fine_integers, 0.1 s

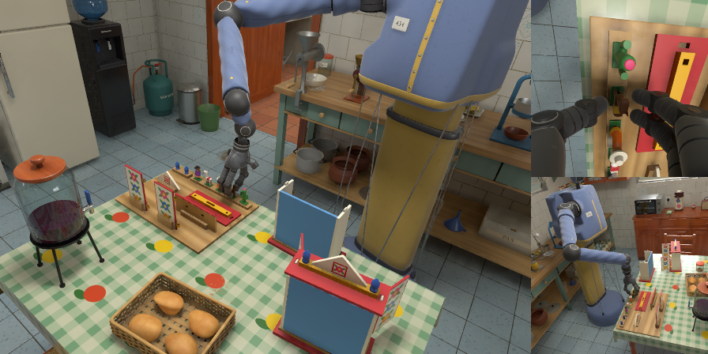R 688 -290 62, 16 -7 -99, 96 23 14, 30, tips 0 -27 176, 15 25 178, -15 26 178. Base. Camera 1374 648 880, -57 -62 -55, -76 65 6
68755,-28991,6161,18475,23330,702,2966,0,-2673,17635,1517,2530,17777,-1517,2556,17774,0,0,0

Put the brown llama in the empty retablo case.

68786,-28971,6109,18764,23087,549,2606,0,-2273,17635,1517,2230,17777,-1517,2256,17774,-3,0,2
